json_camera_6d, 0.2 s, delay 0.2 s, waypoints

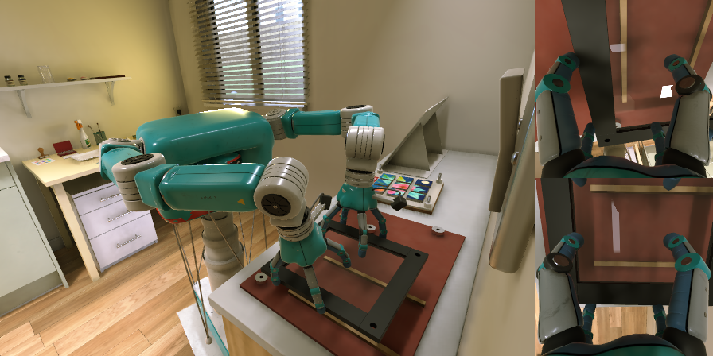R 83 176 512, 29 76 58, 9 58 -81, 124, tips 0 -67 123, 66 0 123, 0 70 122, -69 0 123. L 192 132 619, -3 96 29, 1 29 -96, 122, tips 0 67 123, 70 0 122, 0 -69 123, -67 0 123. Base. Camera 472, -8 -92 -38
{"right": {"position": [0.083, 0.176, 0.512], "rotation": [0.953, -0.286, -0.101, 0.090, 0.583, -0.808], "gripper": 0.124, "thumb": [0.000, -0.067, 0.123], "index": [0.066, 0.000, 0.123], "middle": [0.000, 0.070, 0.122], "ring": [-0.069, 0.000, 0.123]}, "left": {"position": [0.192, 0.132, 0.619], "rotation": [0.999, 0.025, 0.022, 0.014, 0.287, -0.958], "gripper": 0.122, "thumb": [0.000, 0.067, 0.123], "index": [0.070, 0.000, 0.122], "middle": [0.000, -0.069, 0.123], "ring": [-0.067, 0.000, 0.123]}, "base": [0.000, 0.000, 0.000]}

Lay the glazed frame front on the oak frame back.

{"right": {"position": [0.088, 0.171, 0.521], "rotation": [0.947, -0.306, -0.094, 0.111, 0.590, -0.799], "gripper": 0.108, "thumb": [0.000, -0.067, 0.123], "index": [0.066, 0.000, 0.124], "middle": [0.000, 0.044, 0.126], "ring": [-0.050, 0.000, 0.126]}, "left": {"position": [0.185, 0.131, 0.615], "rotation": [0.999, 0.039, 0.011, 0.000, 0.271, -0.962], "gripper": 0.107, "thumb": [0.000, 0.067, 0.123], "index": [0.045, 0.000, 0.126], "middle": [0.000, -0.052, 0.127], "ring": [-0.067, 0.000, 0.123]}, "base": [-0.095, 0.000, 0.000]}
